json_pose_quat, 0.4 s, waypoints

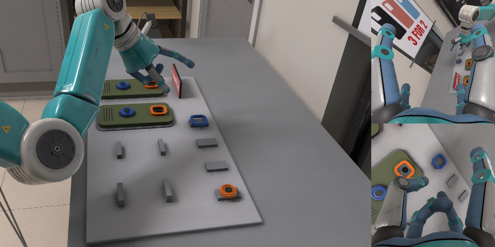R 539 -120 121, 57 -3 -82, -5 -100 0, 23, tips 0 -18 123, 73 0 123, 0 18 123, 17 0 79. L 469 240 394, 29 -95 -7, -96 -29 4, 126, tips 0 73 123, 73 0 123, 0 -73 123, -73 0 123. Base. Camera 277 -808 511, 35 75 -55, 92 -39 6
{"right": {"position": [0.539, -0.120, 0.121], "rotation": [0.008, 0.953, -0.025, 0.301], "gripper": 0.023, "thumb": [0.000, -0.018, 0.123], "index": [0.073, 0.000, 0.123], "middle": [0.000, 0.018, 0.123], "ring": [0.017, 0.000, 0.079]}, "left": {"position": [0.469, 0.240, 0.394], "rotation": [0.417, 0.596, -0.425, 0.539], "gripper": 0.126, "thumb": [0.000, 0.073, 0.123], "index": [0.073, 0.000, 0.123], "middle": [0.000, -0.073, 0.123], "ring": [-0.073, 0.000, 0.123]}, "base": [0.000, 0.000, 0.000]}

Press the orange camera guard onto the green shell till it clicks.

{"right": {"position": [0.539, -0.129, 0.130], "rotation": [0.002, 0.954, -0.003, 0.301], "thumb": [0.000, -0.018, 0.122], "middle": [0.000, 0.018, 0.122]}, "left": {"position": [0.470, 0.240, 0.394]}}
